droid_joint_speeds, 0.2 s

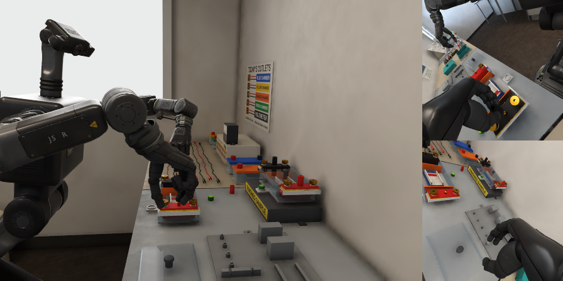R joints 112 94 -87 108 104 -72 -15, 409 -432 192, 0 0 -100, 87 50 0, 33, tips 15 22 124, 24 70 125, 7 71 125, -10 40 66, -21 39 59. L joints 101 43 -91 102 122 -66 -51, 429 84 128, 0 0 -100, 25 97 0, 9, tips 15 -35 124, 24 -59 125, 6 -59 125, -10 -42 56, -22 -42 51. Torso joints 219. Base. Camera 405 -1056 442, 13 97 -19, 99 -13 3

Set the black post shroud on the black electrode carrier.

[0.00, 0.00, 0.00, 0.00, 0.00, 0.00, 0.00, 0.65, 0.000, 0.000, 0.000, 0.000, 0.000, 0.000, 0.000, 0.000, 0.000, 0.000, 0.000, 0.000, 0.000, 0.000, 0.000, -0.04, 0.00, -0.01, -0.01, -0.02, 0.02, -0.02, 1.00, 0.000, 0.000, 0.000, 0.000, 0.000, 0.000, 0.000, 0.000, 0.000, 0.000, 0.000, 0.000, 0.000, 0.000, 0.000, 0.000, 0.000, 0.000, 0.00]
